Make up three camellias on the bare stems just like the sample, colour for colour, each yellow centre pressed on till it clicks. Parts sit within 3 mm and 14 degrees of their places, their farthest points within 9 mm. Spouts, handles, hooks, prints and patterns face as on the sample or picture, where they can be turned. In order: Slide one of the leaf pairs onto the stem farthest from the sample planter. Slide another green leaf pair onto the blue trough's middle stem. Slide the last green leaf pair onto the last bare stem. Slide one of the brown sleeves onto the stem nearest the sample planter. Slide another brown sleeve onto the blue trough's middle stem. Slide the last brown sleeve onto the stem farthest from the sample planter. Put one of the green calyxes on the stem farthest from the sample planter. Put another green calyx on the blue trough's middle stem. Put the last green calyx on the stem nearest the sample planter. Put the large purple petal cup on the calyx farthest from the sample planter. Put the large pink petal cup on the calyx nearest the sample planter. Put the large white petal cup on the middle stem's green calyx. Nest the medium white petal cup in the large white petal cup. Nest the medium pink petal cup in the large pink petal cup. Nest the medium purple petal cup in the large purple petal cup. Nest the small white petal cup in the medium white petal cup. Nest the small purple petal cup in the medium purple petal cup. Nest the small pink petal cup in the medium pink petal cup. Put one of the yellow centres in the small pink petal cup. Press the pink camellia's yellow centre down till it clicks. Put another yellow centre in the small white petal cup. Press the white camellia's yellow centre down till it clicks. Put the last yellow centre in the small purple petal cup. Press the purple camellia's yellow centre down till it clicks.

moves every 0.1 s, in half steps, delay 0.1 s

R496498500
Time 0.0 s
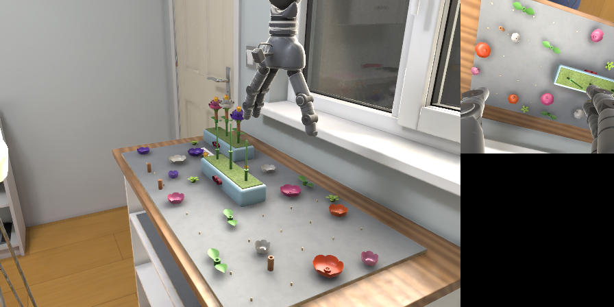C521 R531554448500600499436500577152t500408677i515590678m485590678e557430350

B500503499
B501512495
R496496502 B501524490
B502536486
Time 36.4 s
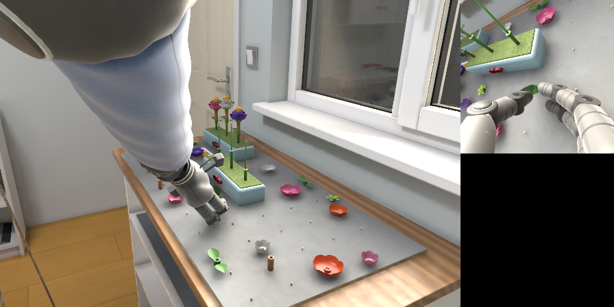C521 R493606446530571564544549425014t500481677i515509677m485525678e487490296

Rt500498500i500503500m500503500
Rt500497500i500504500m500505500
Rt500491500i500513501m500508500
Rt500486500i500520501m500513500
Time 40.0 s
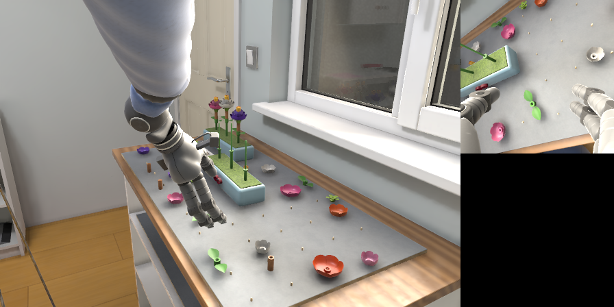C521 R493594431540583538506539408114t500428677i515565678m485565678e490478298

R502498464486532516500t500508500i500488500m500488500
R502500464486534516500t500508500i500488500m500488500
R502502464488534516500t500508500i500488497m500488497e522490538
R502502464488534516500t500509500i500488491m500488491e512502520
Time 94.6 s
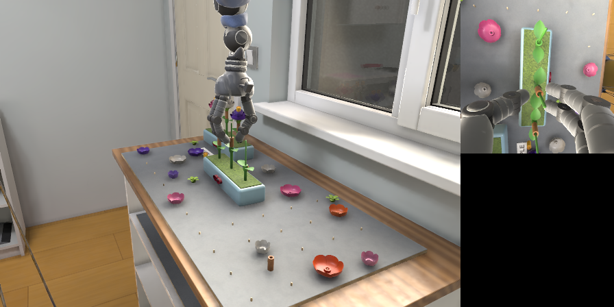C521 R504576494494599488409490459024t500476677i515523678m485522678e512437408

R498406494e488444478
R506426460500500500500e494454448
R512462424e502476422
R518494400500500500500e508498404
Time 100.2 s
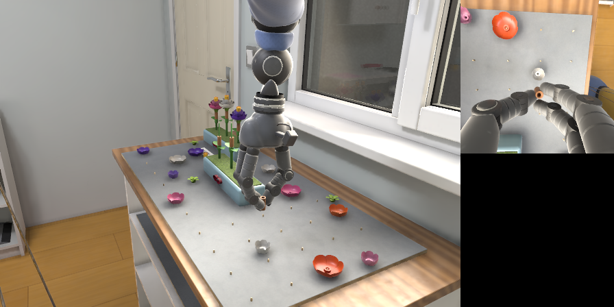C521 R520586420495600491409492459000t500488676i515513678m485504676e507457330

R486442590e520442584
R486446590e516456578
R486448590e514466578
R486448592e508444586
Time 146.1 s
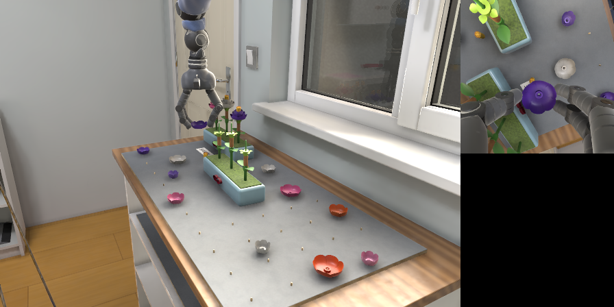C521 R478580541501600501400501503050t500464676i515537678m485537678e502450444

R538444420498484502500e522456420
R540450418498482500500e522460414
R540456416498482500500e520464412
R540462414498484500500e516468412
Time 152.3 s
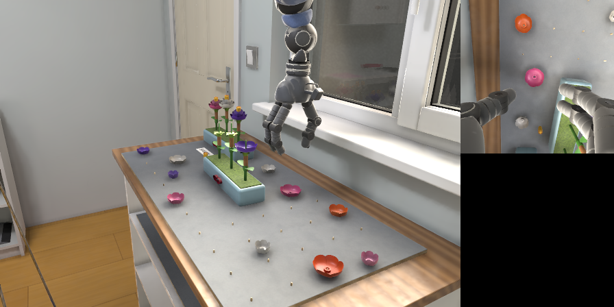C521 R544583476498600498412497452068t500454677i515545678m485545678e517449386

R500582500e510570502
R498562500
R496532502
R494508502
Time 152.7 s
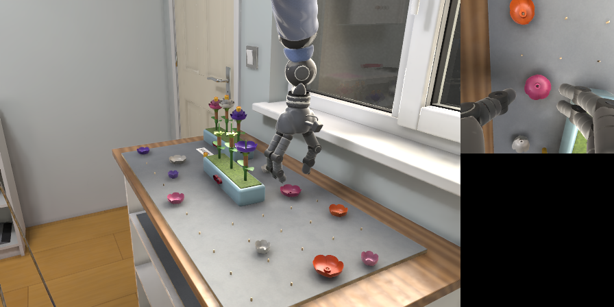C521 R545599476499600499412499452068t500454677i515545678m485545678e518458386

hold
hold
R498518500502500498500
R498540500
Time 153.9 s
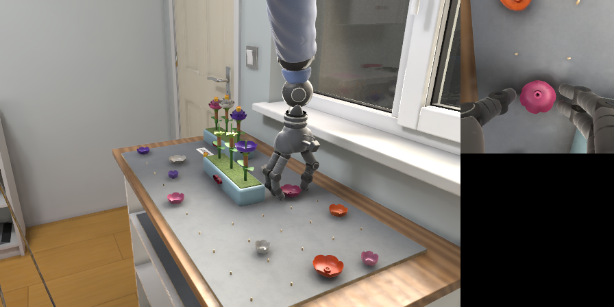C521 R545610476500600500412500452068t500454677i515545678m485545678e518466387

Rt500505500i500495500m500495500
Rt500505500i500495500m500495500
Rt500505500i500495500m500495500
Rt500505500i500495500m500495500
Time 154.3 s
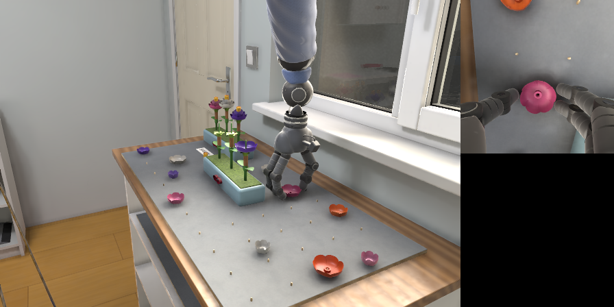C521 R545610477500600500412500452058t500459677i515540678m485540678e518466387

Rt500505500i500495500m500495500
Rt500501500i500499500m500499500
Rt500504499i500498499m500497499
Rt500507498i500496499m500495499
Rt500508498i500495499
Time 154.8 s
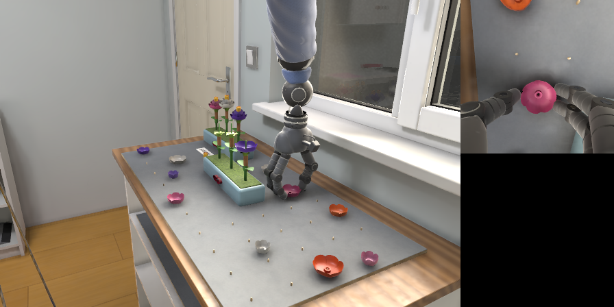C521 R545610476500600500412500452052t500462677i515537678m485537678e518466387

R496482500i500494499m500494499
R496464502
R496436502500498498500e498464494
R496414504500496498500e496450492
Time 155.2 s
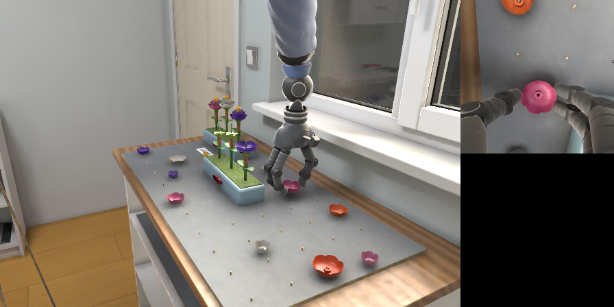C521 R545606476500600500412500452050t500463676i515536678m485536678e518464386

R490400506500494500500e494444492
R486398508498494502500e492444494
R482394514500494500500e490440498
R474396518500494500500
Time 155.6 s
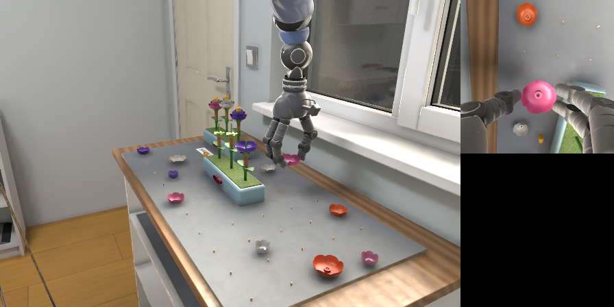C521 R543582478501600501414501448050t500463676i515536678m485536678e516447383

R466402524498494500500
R458408528498492502500
R448416538498492502500
R438424544500494502500
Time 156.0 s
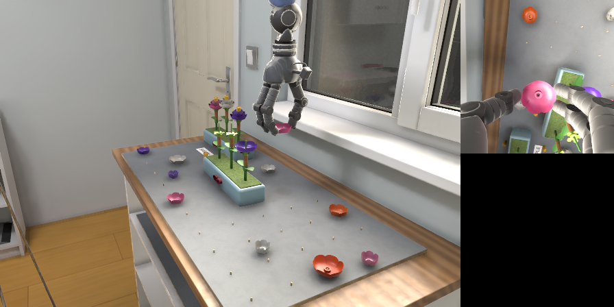C521 R534562484501600501417501444050t500463676i515536678m485536678e514436384

R428438552500494500500e488462538
R422456554498494500500
R416472560498494502500
R414488562500494502500
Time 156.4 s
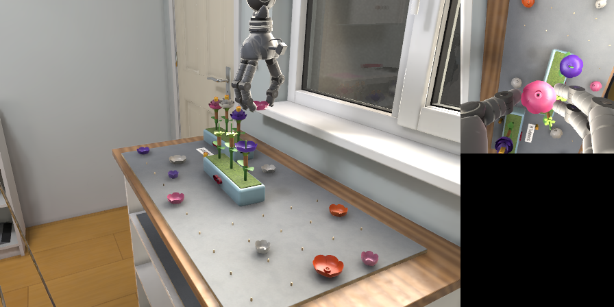C521 R520553494501600500420501441050t500463676i515536678m485536678e512430390

R416508558500492500500
R418520558500492500500e496512564
R422536554500494502500e498524564
R432546548500494502500e500532560
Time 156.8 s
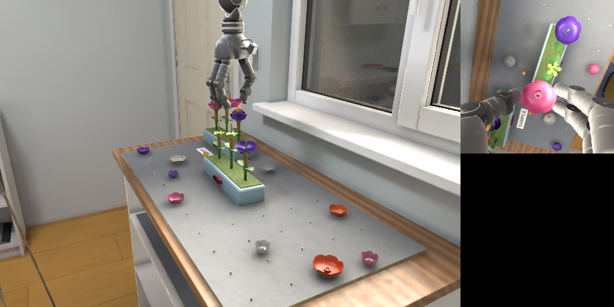C521 R501557508501600500423501436050t500463676i515536678m485536678e510431407

R454550532
R474542518502498500500
R490524504
R496506500
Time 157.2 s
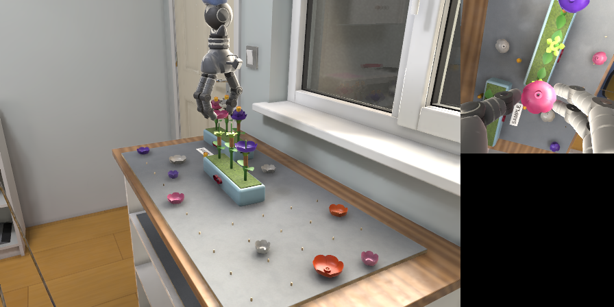C521 R495566513500600500424500435050t500463676i515536678m485536678e510436413

hold
hold
hold
hold
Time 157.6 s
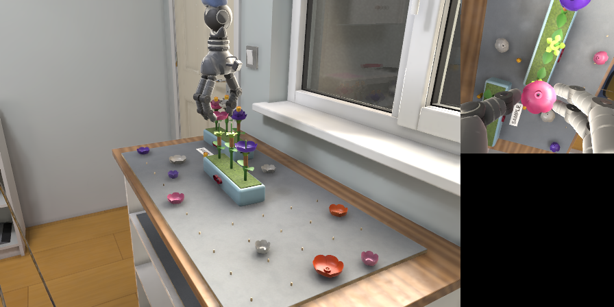C521 R495566513500600501424501435050t500463676i515536678m485536678e511437413

R498502502496498500500
R498504504494496500500
R496504504
R496500502
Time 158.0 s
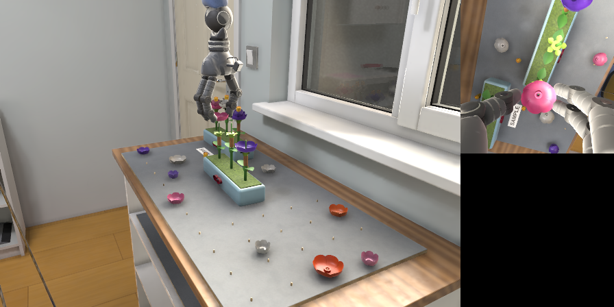C521 R495567513500600498426499433050t500463676i515536678m485536678e510437416

hold
hold
R496500498498500498500
R496504498
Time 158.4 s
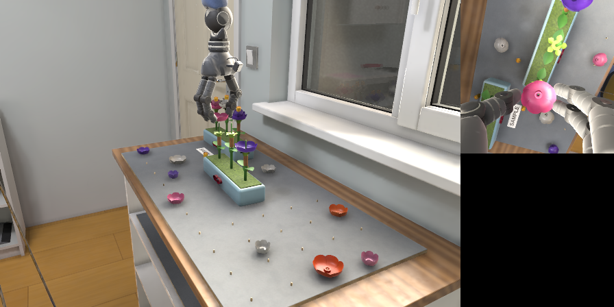C521 R495567513500600498426499433050t500463676i515536678m485536678e510437416

R498508500
R498512500
R496520500
R496526500
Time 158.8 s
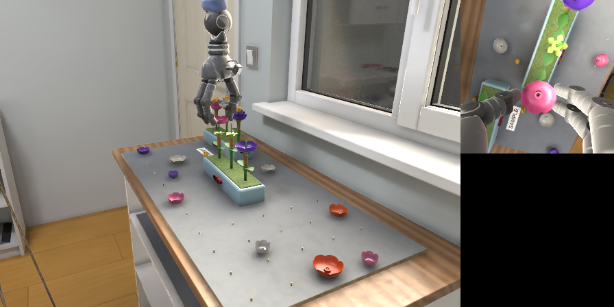C521 R495570513501600497426499433050t500463676i515536678m485536678e510439417

R498528500
R498522502500502498500
R498512500
hold
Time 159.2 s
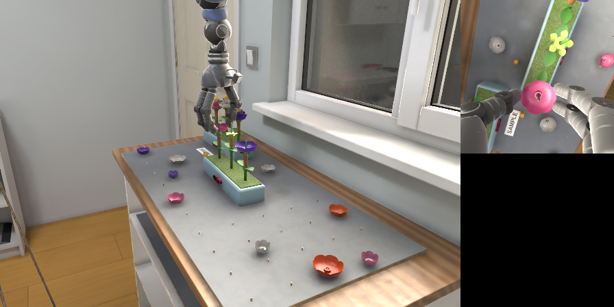C521 R495575513501600497425499434050t500463676i515536678m485536678e511442418

hold
Rt500505499i500496499m500496499
Rt500502500i500499500m500499500
Rt500499500i500501500m500501500
Rt500498500i500502500m500502500
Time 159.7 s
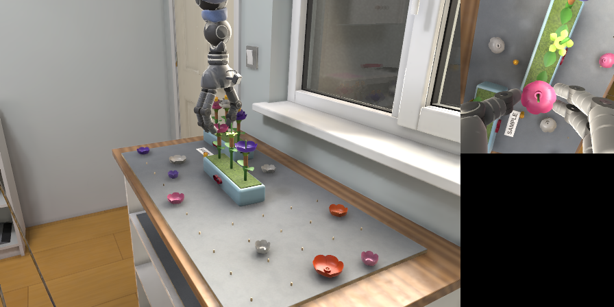C521 R495576513501600497425499434050t500463676i515536678m485536678e511443418

Rt500497500i500503500m500503500
R496498502t500496500i500505500m500504500
Rt500492500i500507500m500507500
Rt500494500i500506500
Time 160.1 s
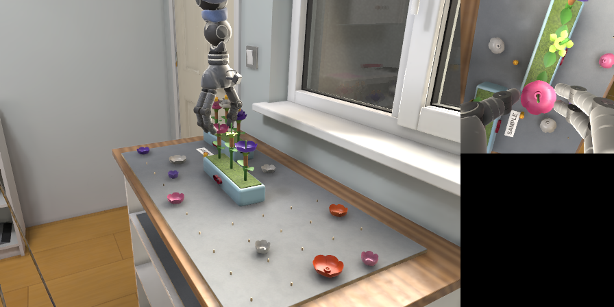C521 R495576513501600497425499434058t500459677i515540678m485540678e511443419

hold
hold
R498494500t500499500
R498476500
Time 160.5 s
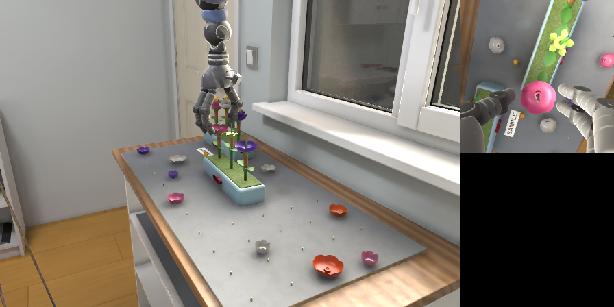C521 R495576513501600497425499434068t500454677i515544678m485545678e511443419

R492458504e494474498
R472460516e490476514
R450480530e490494532
R434512542e490518550
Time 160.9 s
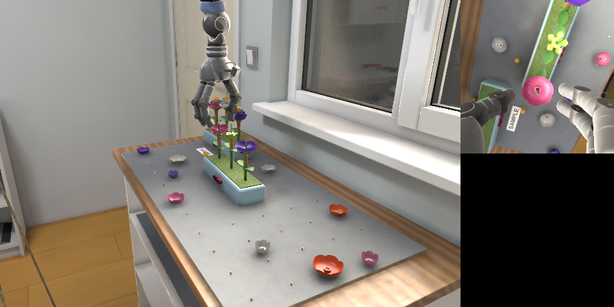C521 R492569515502600498425500434068t500454677i515544678m485545678e509438421

R428536546500500500500e490536560
R428550546502500502500e490542558
R428552544
R430556540
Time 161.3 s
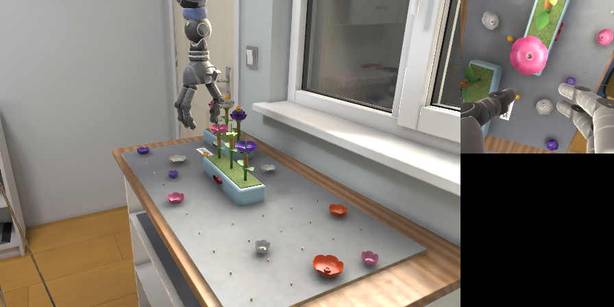C521 R477577524501600498425499434068t500454677i515544678m485545678e506446435

R432558540502500500500
R436562538
R442566534502500500500
R460560526
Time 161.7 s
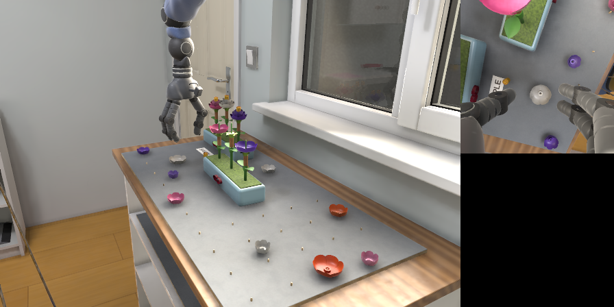C521 R463591532501600498425499434068t500454677i515544678m485545678e502457447

R476548514e494536520
R488526506502500500500e498520508
R494506502e500508502
hold
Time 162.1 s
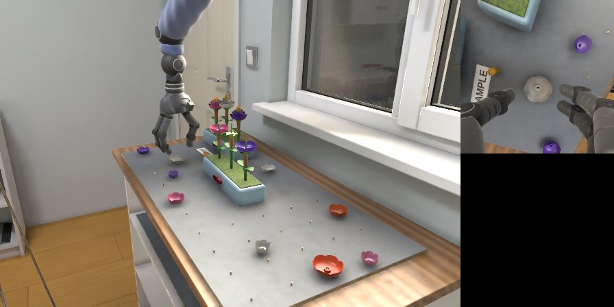C521 R459600535500600499425500434068t500454677i515544678m485545678e501462451

hold
R496522502
R496544502502500502500
R496552502
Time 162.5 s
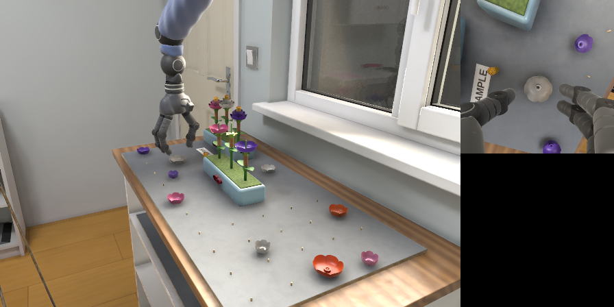C521 R459601535501600499425500434068t500454677i515544678m485545678e501463451

R498540500
R496524500
hold
hold
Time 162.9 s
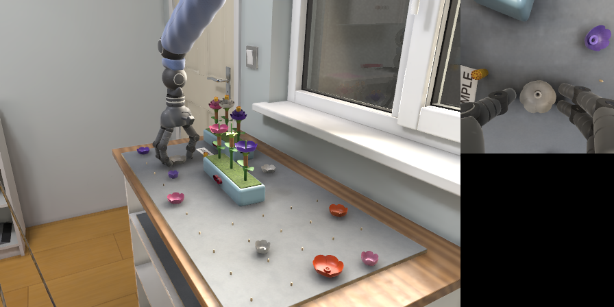C521 R458611536499600500425500434068t500454677i515544678m485545678e501470452

hold
Rt500504500i500496500m500496500
R498498500t500505500i500495500m500495500
Rt500505500m500495500
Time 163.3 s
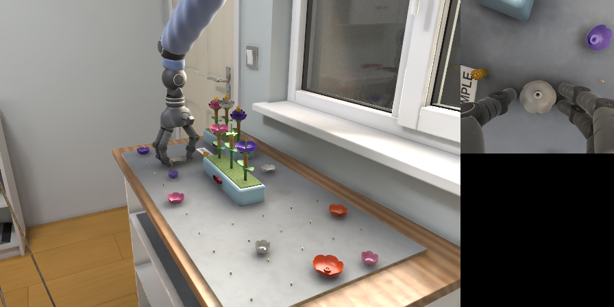C521 R458610535499600500425500434064t500456677i515542678m485542678e501470451

Rt500505500i500495500m500495500
Rt500505500i500495500m500495500
Rt500505500i500495500m500495500
Rt500505500i500495500m500495500
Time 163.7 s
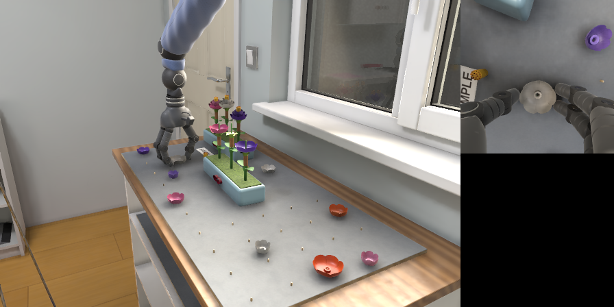C521 R458610535500600500425500434054t500461677i515537678m485538678e501470451

Rt500499500i500495500m500499500
Rt500502500i500499500m500498500
Rt500505499i500497499m500496499
R498496500t500509498i500496499m500494499
R498480500
R498460500t500508498i500495499m500494499
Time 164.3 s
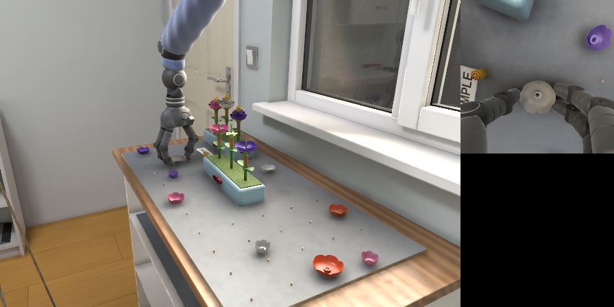C521 R458610535499600500425500434050t500463677i515535678m485536678e501469451

R504434494500504498500e504454488
R512414486500510500500e510440472
R524402474500512500500
R538404462498512500500
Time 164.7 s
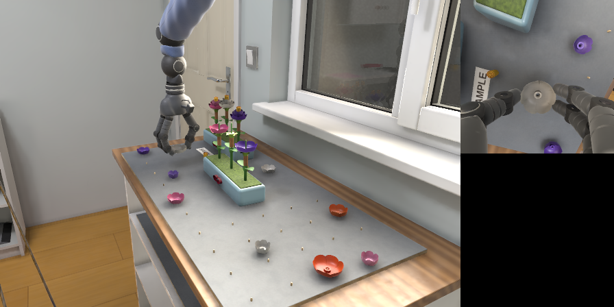C521 R460598534500600501423501436050t500463676i515535678m485536678e502461448

R546410454498512500500
R552418450498512502500
R556424444498514502500
R560430444498514500500e518454418
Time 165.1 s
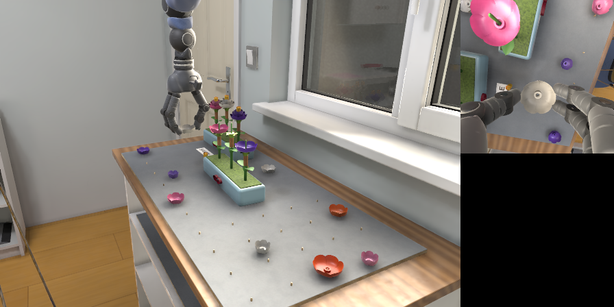C521 R470578524500600501417500444050t500463676i515535678m485536678e507448432

R564434438498512500500e514452416
R566438436498512500500
R568446432500512500500
R570454432500512500500
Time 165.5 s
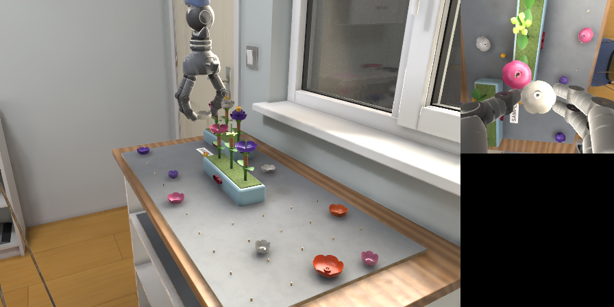C521 R484564511500600501412500452050t500463676i515535678m485536678e511438414

R574464430498512500500
R568478434498512500500e504488428
R548504452498510498500
R528520472498508498500
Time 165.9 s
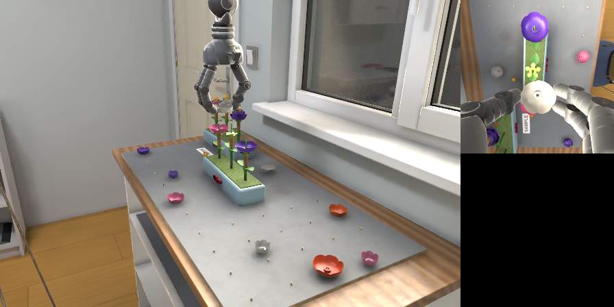C521 R501557495499600501408500461050t500463676i515535678m485536678e513435392

R510520490
R502506498
hold
hold
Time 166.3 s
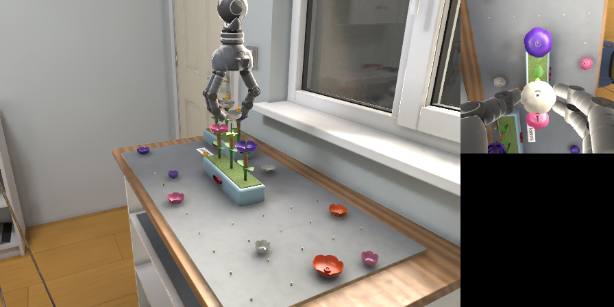C521 R504561492500600500407500463049t500463676i515535678m485536678e514436391

hold
hold
R498502502498498500500
R498506504494496500500
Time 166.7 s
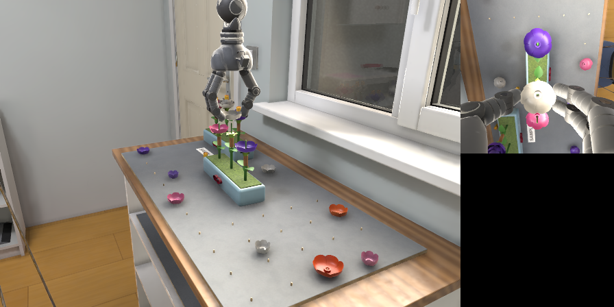C521 R504560492500600500407500463049t500463676i515535678m485536678e514436391

hold
R496498502498500500500
hold
hold
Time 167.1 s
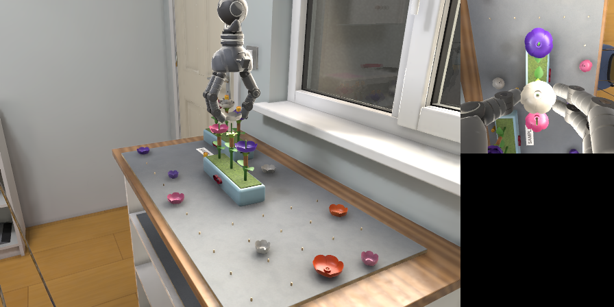C521 R504561492500600497407499462049t500463676i515535678m485536678e513436394

R498500500
R498504500498498502500
R496508500
R496512502
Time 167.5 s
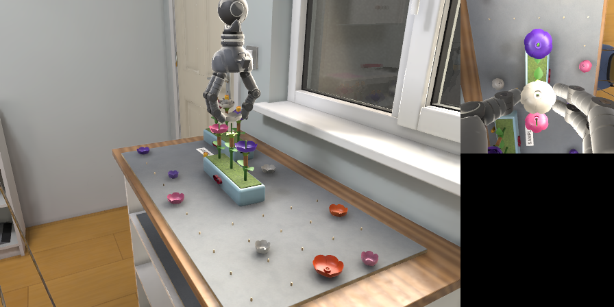C521 R504562492499600497408497461049t500463676i515535678m485536678e514437395

R496520500
R498526500
R498528500
R496524500
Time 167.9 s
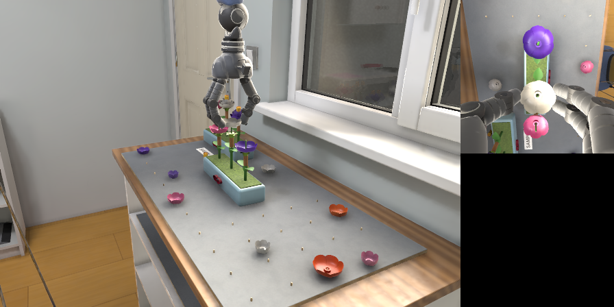C521 R504567492499600496408497461049t500463676i515535678m485536678e514440395

R496512500
R498502500
hold
hold
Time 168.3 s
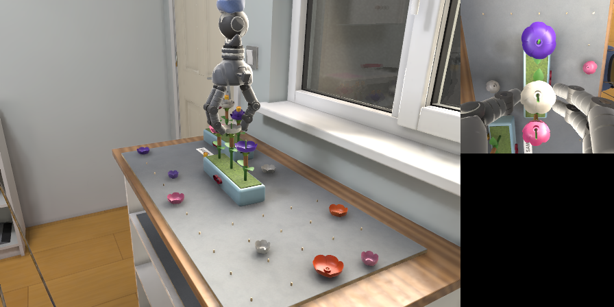C521 R504570492499600496408497461049t500464676i515535678m485536678e515442396

Rt500503499i500497499m500497499
Rt500501500i500500501m500500501
Rt500498500i500502500m500502500
Rt500497500i500503500m500503500
Rt500496500i500504500m500504500
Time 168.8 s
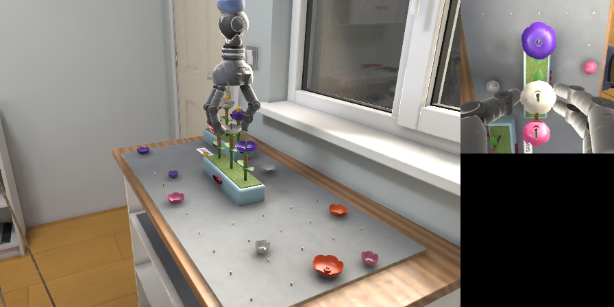C521 R504570492499600496408497461052t500463676i515536679m485538679e515442396

Rt500494500i500506500m500505500
hold
hold
Ri500502500
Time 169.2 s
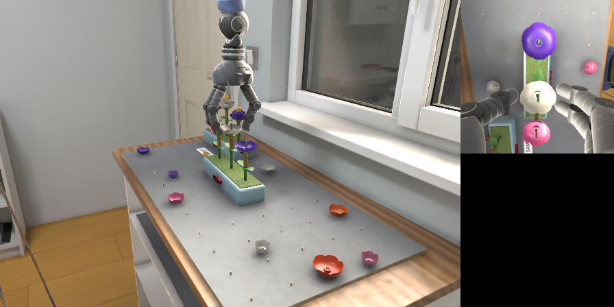C521 R504570492499600496408497461062t500457676i515541678m485542679e515442396

hold
R496482502
R496456502
R512440514500498500500e492466500
